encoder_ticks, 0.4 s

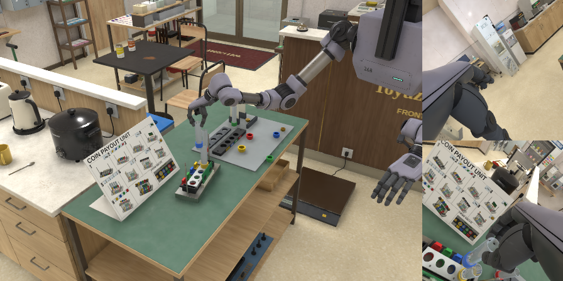R joints 35 18 76 -13 -87 51, 600 -501 306, 2 1 -100, 49 -87 0, 19, tips 15 29 124, 22 64 126, 5 63 125, -12 42 56, -28 40 51. L joints 0 12 138 7 -81 11, 470 294 367, 34 -3 -94, -94 -3 -33, 96, tips 15 12 123, 26 -105 124, 5 -106 125, -16 -106 122, -40 -102 103. Torso joints 669. Base. Camera 1394 678 1116, -50 -68 -53, -80 60 -3
2442,2257,2907,1895,1053,2631,19,15,29,124,22,64,126,5,63,125,-12,42,56,-28,40,51,2048,2181,3614,2129,1132,2173,96,15,12,123,26,-105,124,5,-106,125,-16,-106,122,-40,-102,103,669,0,0,2048

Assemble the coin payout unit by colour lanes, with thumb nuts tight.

2391,2227,2812,1865,1194,2691,4,18,54,115,21,49,121,5,53,120,-12,42,56,-27,40,51,2048,2180,3614,2129,1133,2173,96,15,12,123,26,-105,124,5,-106,125,-16,-106,122,-40,-102,103,669,0,0,2048
